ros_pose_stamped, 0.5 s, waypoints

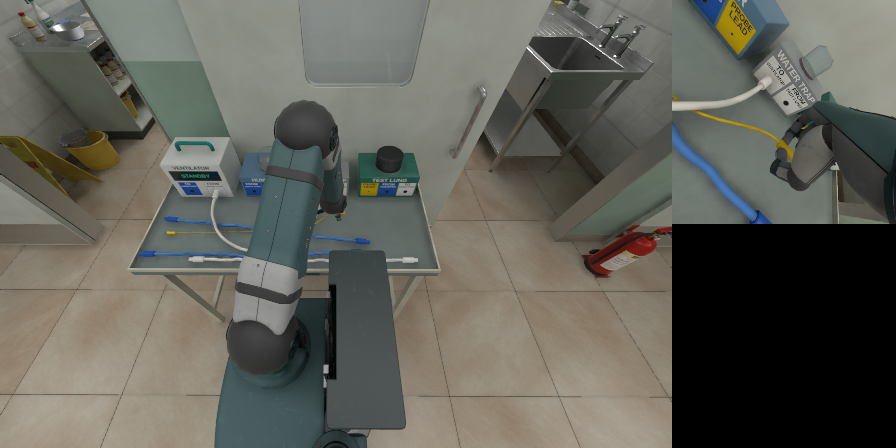R -74 -512 94, -18 1 -98, -2 -100 -1, 2, tips 18 35 106, 18 58 107, 6 45 63. Base. Head -90 54. Camera -60 101 885, 0 -58 -81, -100 0 0
pose: {position: {x: -0.0739, y: -0.5122, z: 0.0941}, orientation: {x: -0.996, y: 0.011, z: 0.092, w: 0.004}}
gripper: {position: 0.0016}
thumb: {thumb_x: 0.0176, thumb_y: 0.0345, thumb_z: 0.1061}
index: {index_x: 0.0184, index_y: 0.0576, index_z: 0.1075}
middle: {middle_x: 0.0064, middle_y: 0.0447, middle_z: 0.0625}
base: {forward: 0.0000, left: 0.0000, turn_left: 0.000}
head: {pan: -1.570, tilt: 0.949}

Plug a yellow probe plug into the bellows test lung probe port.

pose: {position: {x: -0.0741, y: -0.5280, z: 0.1025}, orientation: {x: -0.996, y: 0.007, z: 0.093, w: 0.003}}
gripper: {position: 0.0002}
thumb: {thumb_x: 0.0183, thumb_y: 0.0390, thumb_z: 0.1043}
index: {index_x: 0.0193, index_y: 0.0531, index_z: 0.1053}
middle: {middle_x: 0.0065, middle_y: 0.0445, middle_z: 0.0626}
base: {forward: -0.0002, left: 0.0000, turn_left: 0.000}
head: {pan: -1.567, tilt: 0.949}
